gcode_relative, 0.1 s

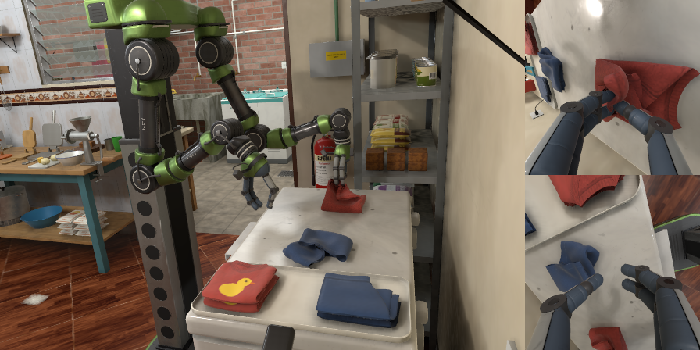R 404 -266 152, 14 -2 -99, -95 26 -14, 25, tips 0 -22 145, 12 20 147, -12 20 146. L 570 134 85, -2 -61 -79, 12 78 -61, 0, tips 0 9 144, 12 -5 147, -12 -4 147. Base. Camera 790 -1316 598, -32 90 -30, 95 31 -9

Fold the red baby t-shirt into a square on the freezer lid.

T1 G91 G1 X0.0 Y0.0 Z0.0 A0.0 B0.0 C0.0 S24.2
T2 G91 G1 X0.1 Y1.4 Z-1.3 A-0.3 B0.1 C0.0 S0.0
